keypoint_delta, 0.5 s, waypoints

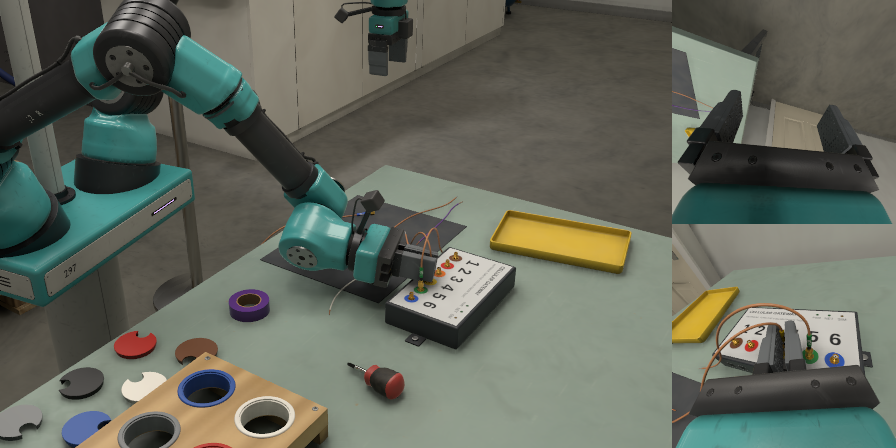R 127 620 1025, 95 12 -28, -28 0 -96, 7. L 101 483 1625, 0 100 0, 43 0 90, 94. Camera 684, -1 47 88, 100 2 0

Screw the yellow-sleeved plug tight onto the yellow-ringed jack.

R548500565413501355395501385 L500500500
